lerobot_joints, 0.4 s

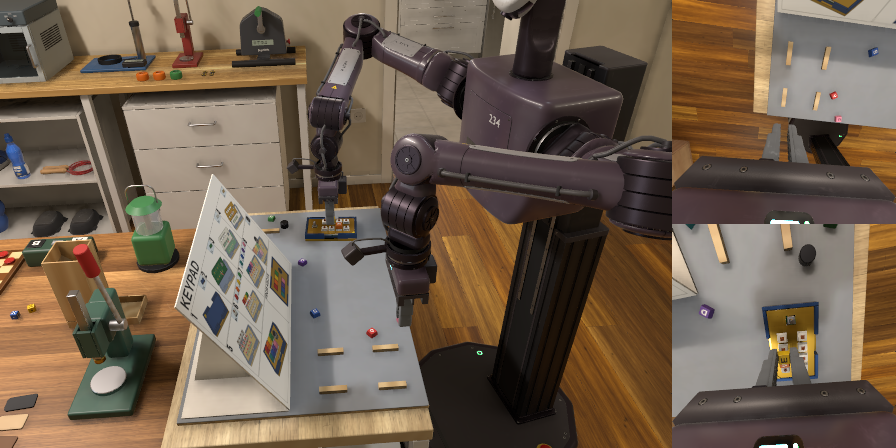R joints 116 54 -129 120 -68 5 -11, 404 -242 67, 0 0 -100, -29 -96 0, 17. L joints 137 58 -128 121 -81 21 -43, 408 269 189, 0 0 -100, -18 -98 0, 10. Torso joints 684. Base. Camera 668 855 800, -20 -81 -56, -96 26 -3
{"right_j1.pos": 116.2, "right_j2.pos": 54.0, "right_j3.pos": -128.8, "right_j4.pos": 120.0, "right_j5.pos": -67.7, "right_j6.pos": 4.9, "right_j7.pos": -11.4, "right_grip.pos": 15, "left_j1.pos": 136.6, "left_j2.pos": 57.9, "left_j3.pos": -127.8, "left_j4.pos": 120.7, "left_j5.pos": -81.2, "left_j6.pos": 21.5, "left_j7.pos": -43.5, "left_grip.pos": 9, "t1.pos": 684.4, "forward.pos": 0.0, "left.pos": 0.0, "turn_left.pos": 0.0}

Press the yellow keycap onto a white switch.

{"right_j1.pos": 113.6, "right_j2.pos": 53.5, "right_j3.pos": -128.6, "right_j4.pos": 118.7, "right_j5.pos": -66.5, "right_j6.pos": 3.3, "right_j7.pos": -12.5, "right_grip.pos": 0, "left_j1.pos": 136.6, "left_j2.pos": 57.9, "left_j3.pos": -127.8, "left_j4.pos": 120.8, "left_j5.pos": -81.2, "left_j6.pos": 21.4, "left_j7.pos": -43.5, "left_grip.pos": 9, "t1.pos": 684.8, "forward.pos": 0.0, "left.pos": 0.0, "turn_left.pos": 0.0}
